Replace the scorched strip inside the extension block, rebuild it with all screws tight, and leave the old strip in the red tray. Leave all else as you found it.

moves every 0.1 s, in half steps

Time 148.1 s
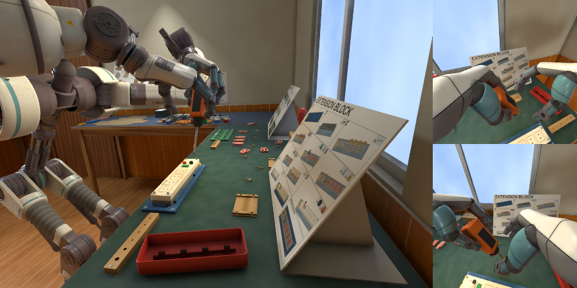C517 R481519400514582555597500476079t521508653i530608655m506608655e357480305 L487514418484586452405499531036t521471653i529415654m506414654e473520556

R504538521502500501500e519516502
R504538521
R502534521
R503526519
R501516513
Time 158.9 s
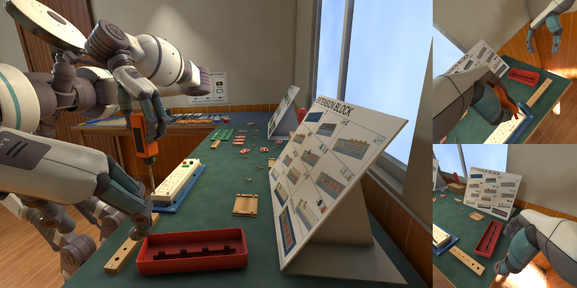C517 R458544314499591542600500502080t521508653i530608655m506608655e320501298 L453530383498600501413498549036t520471653i530415654m506415654e478501498

L504512500500458500500e487420479
L504512502500468500500t495471491i500519495m500511498e487436481
L502512501502480501500e492464488
L502512501502492501500t502471492i500517495m500513497e496484494
L500512500502498501500t505471492
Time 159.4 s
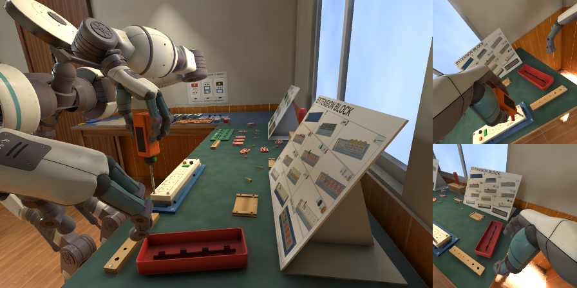C517 R458544314499591542600500502080t521508653i530608655m506608655e320501298 L454530383499600500403499525035t510470652i531417654m507412655e475487494

hold
Lt507471492i499516495
hold
Lt509470492
hold
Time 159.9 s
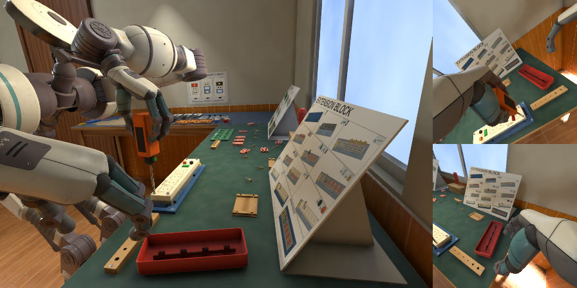C517 R458544314499591542600500502080t521508653i530608655m506608655e320501298 L453530383499600500403499525036t512471652i530417654m507412655e475486494

Lt509470492
hold
Lt509469492
hold
Lt509469492m499512497
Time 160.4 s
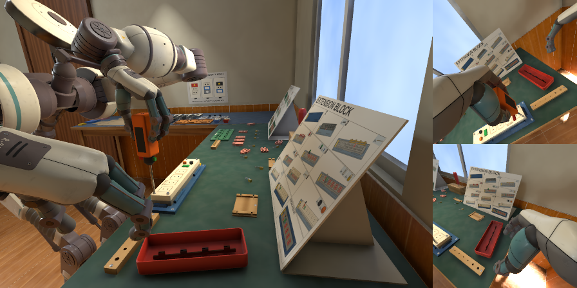C517 R458544314499591542600500502080t521508653i530608655m506608655e320501298 L453530383499600500403499525036t515471653i531417654m507413654e475486494

hold
Lt509469491i499517495
L502510501
L502506501502504501500e499490506
Re500502500 L500500500502510501500e497482512
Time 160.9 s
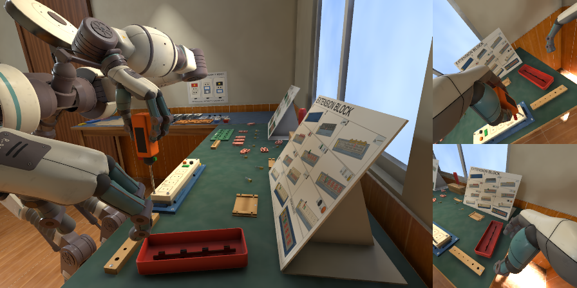C517 R458544314499591542600500502080t521508653i530608655m506608655e320501298 L454530383498600501403498526036t520471653i530416654m507414654e475485495

L498494499500512500500e498476514
L500490500499510502500e497474516
L500490500499506502500e497478512
Li500520494
L500496500
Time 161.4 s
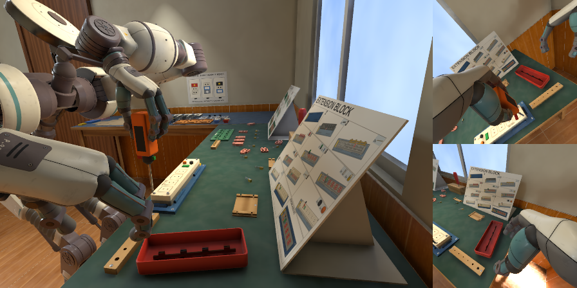C517 R458544314499591542600500502080t521508653i530608655m506608655e320501298 L453529383498600501406498533036t521471653i530415655m506415655e474480497

hold
hold
hold
L500490500
L500484500
L500486500500502500500
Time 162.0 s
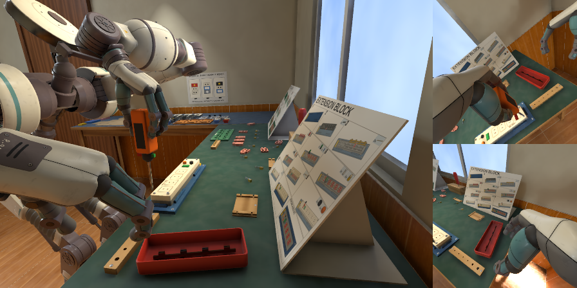C517 R458544314499591542600500502080t521508653i530608655m506608655e320501298 L453527383498600501406498533036t521471653i530415655m506415655e474480498

L502492501
L504494500500506500500
L510496498500512500500
L518498495500522500500
L526498496500532500500
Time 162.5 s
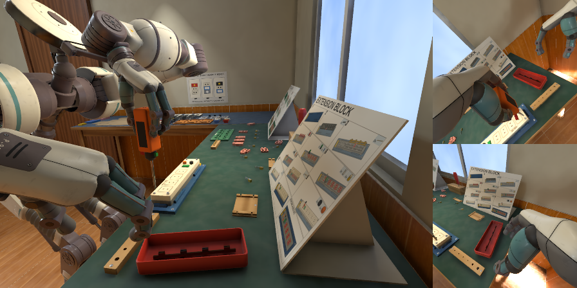C517 R458544314499591542600500502080t521508653i530608655m506608655e320501298 L456527382498600502411498545036t521471653i530415655m506415655e475481500

L530498496500536500500e511520540
L530498496498536499500e508518536
L524498495498530499500e506512531
L517500497497520501500t505469491
L509498500499510502500
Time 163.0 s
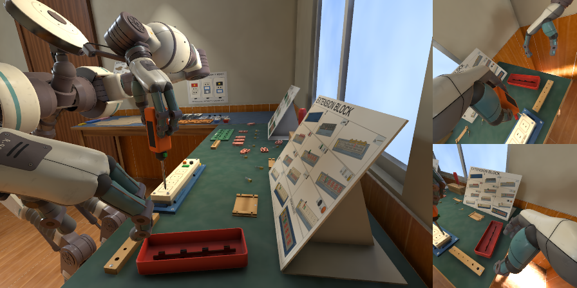C517 R458544314499591542600500502080t521508653i530608655m506608655e320501298 L463527381499600502425498566036t522471653i530415655m506415655e477485508

hold
L500498500
hold
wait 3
L500502500499500497500
L501508498500500496500
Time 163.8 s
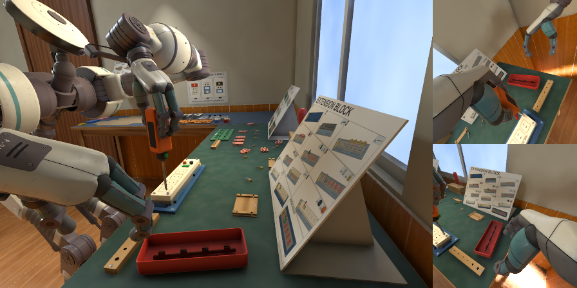C517 R458544314499591542600500502080t521508653i530608655m506608655e320501298 L463527381500600501426499567036t522471653i530415655m506415655e477485509

L501514498
L500514500
L500512500
L500510500
L500512500
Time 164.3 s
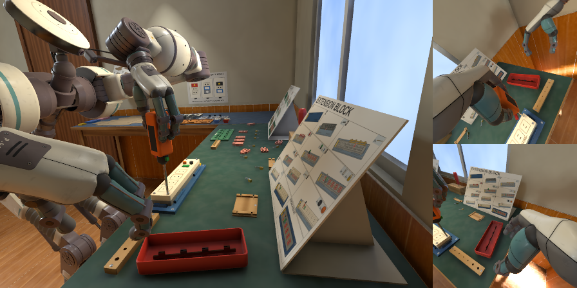C517 R458544314499591542600500502080t521508653i530608655m506608655e320501298 L463529381500600501426499567036t522471653i530415655m506415655e477487508

hold
L500514500
hold
L502516501
hold
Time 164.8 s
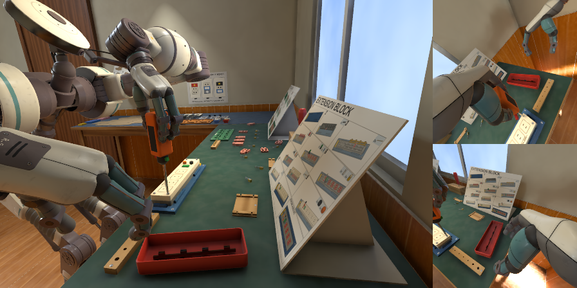C517 R458544314499591542600500502080t521508653i530608655m506608655e320501298 L463530381500600501426500567036t522471653i530415654m506415654e477487508

hold
L500518500
hold
hold
hold
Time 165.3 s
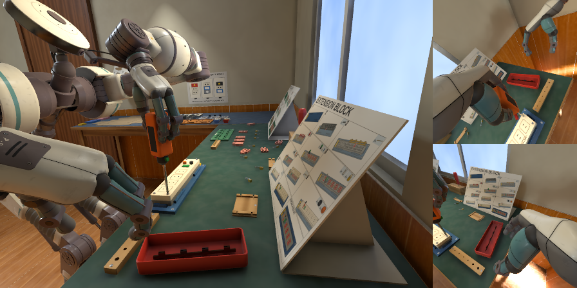C517 R458544314499591542600500502080t521508653i530608655m506608655e320501298 L463530381501600501426500567036t523471653i530415654m506415654e477487508

hold
hold
hold
Lt502469491
hold
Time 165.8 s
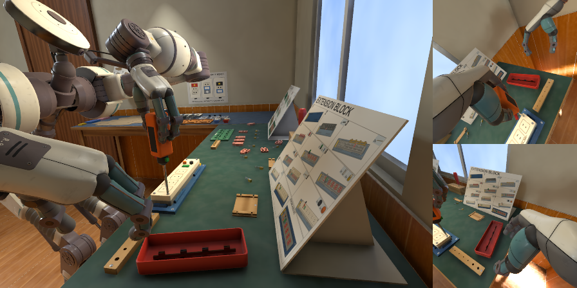C517 R458544314499591542600500502080t521508653i530608655m506608655e320501298 L463530381500600501426500567036t522471653i530415654m506415654e477487508

hold
hold
hold
hold
hold
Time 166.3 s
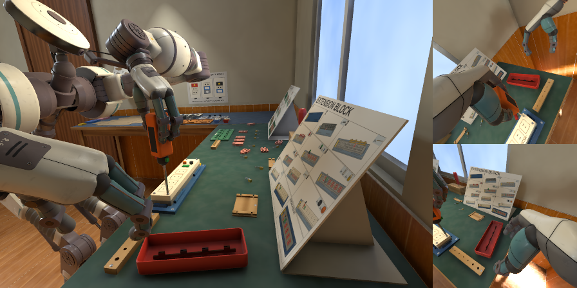C517 R458544314499591542600500502080t521508653i530608655m506608655e320501298 L463530381500600501426499567036t522471653i530415654m506415655e477487508

hold
hold
hold
hold
hold
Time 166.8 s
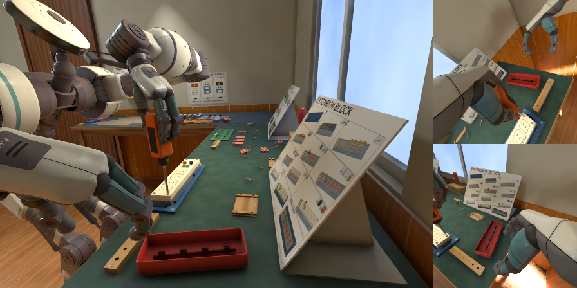C517 R458544314499591542600500502080t521508653i530608655m506608655e320501298 L463530381500600501425499566035t525472653i530415655m506417654e477487508

hold
hold
L501512498t495469491m500505498
hold
Lt490469491i501521494
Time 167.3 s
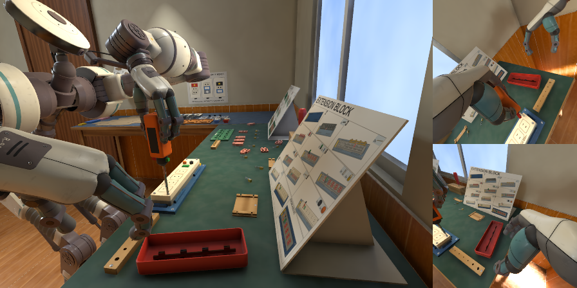C517 R458544314499591542600500502080t521508653i530608655m506608655e320501298 L463530381500600501424499565034t531472653i529414654m506419653e477487508

hold
Lt488469491
L501512498500498500500
L503512499500490500500t487469491
L503512499503478499500
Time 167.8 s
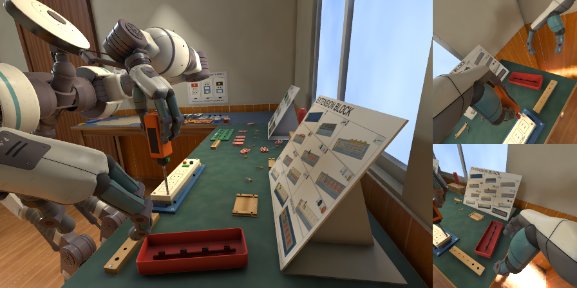C517 R458544314499591542600500502080t521508653i530608655m506608655e320501298 L463530381500600501420499559035t528471653i529414655m506418654e477487507

L503512499503466499500t488469491e493484466
L503512499500460500500e491484461
L502512501500460500500t493470491i501521494m500508497e490486467
L502510501503470499500e494494469
L502510501503482499500t501470491i500519494m500511496e496500479
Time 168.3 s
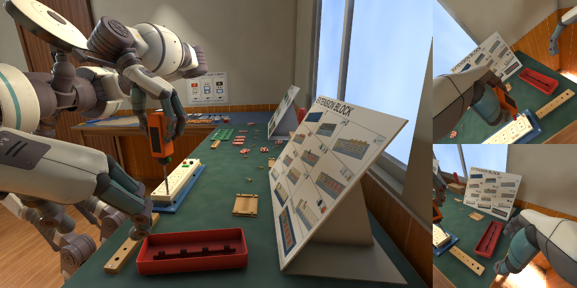C517 R458544314499591542600500502080t521508653i530608655m506608655e320501298 L463530381500600501405499530036t515471653i531416654m506413654e475483498

L502510501502492501500e498500490
Lt505470492m500513496
hold
L500510500501500498500t507470492i499517495
hold
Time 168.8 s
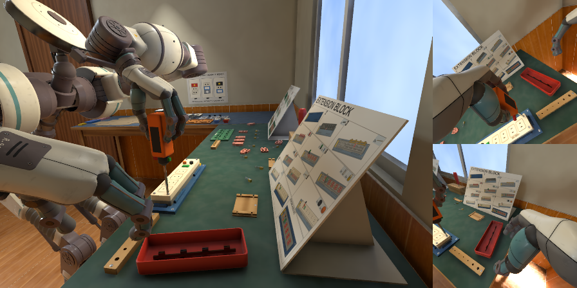C517 R458544314499591542600500502080t521508653i530608655m506608655e320501298 L463530381500600501404500528036t515471653i530417654m506413654e475482497

hold
hold
Lt507469492
hold
L502510501t508469492
hold
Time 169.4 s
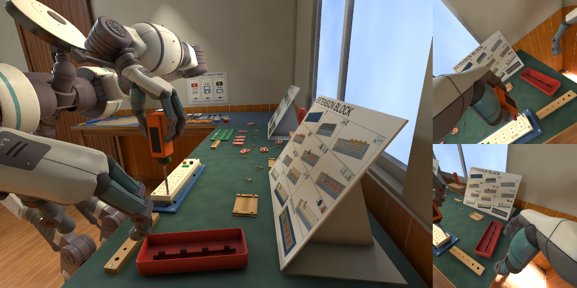C517 R458544314499591542600500502080t521508653i530608655m506608655e320501298 L463530381500600501404500528036t517471653i530416654m506414654e475482497

hold
L502504501500504500500
L502498501500508500500t507469492m500511497
L502492501500510500500
L502488501500510500500
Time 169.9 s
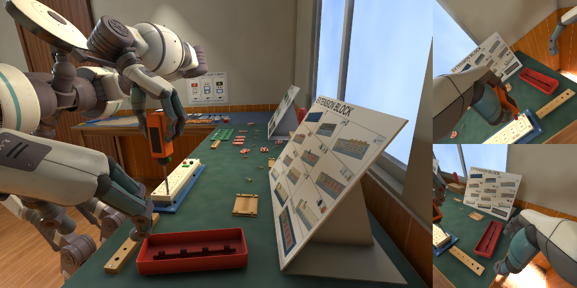C517 R458544314499591542600500502080t521508653i530608655m506608655e320501298 L463530381500600502405499533036t520471653i530416654m506415654e475482498

L500488500500508500500
hold
hold
hold
hold
L499488502
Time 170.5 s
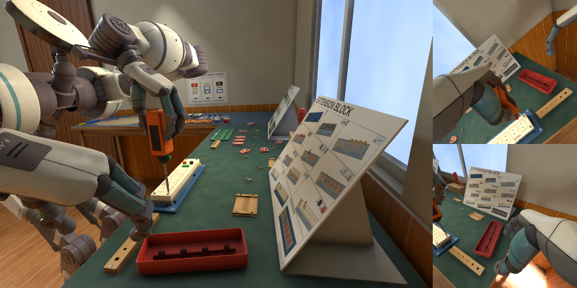C517 R458544314499591542600500502080t521508653i530608655m506608655e320501298 L463529381500600502407499536036t521471653i530415654m506415654e475482499

L499480502
L501480507
L502486514500502500500
L507492527500506500500
L510496546500508500500e506500551
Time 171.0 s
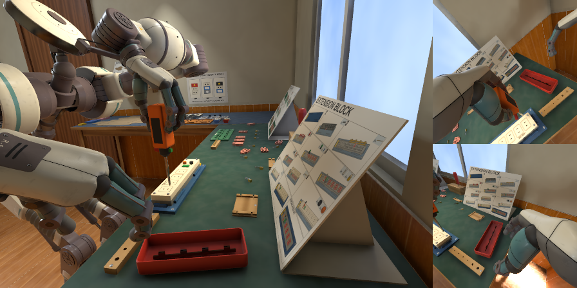C517 R458544314499590543600500502080t521508653i530608655m506608655e320501298 L464525385500600502408499539036t521471653i530415654m506415654e476481503

L516498573500512500500e508504585
L521498595500516500500e508512611
L523498606501516503500e504520624
L524496609501516503500e496518627
L522500608502518501500e488520630
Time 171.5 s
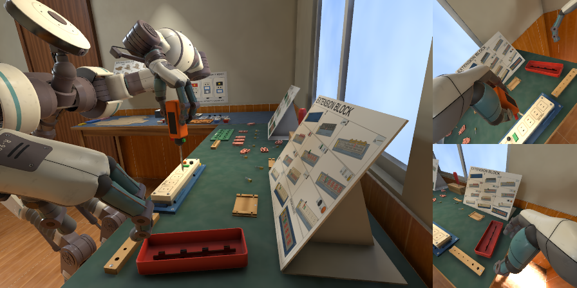C517 R458544314499591542600500502080t521508653i530608655m506608655e320501298 L470525411500600502414500551036t521471653i530415654m506415654e476485532

L523496606500518500500e479520631
L523498606501518503500e473524630
L523496606501518503500e465524629
L522500597502516501500t505469491i500519494e462524614
L518500582500512500500e462520595
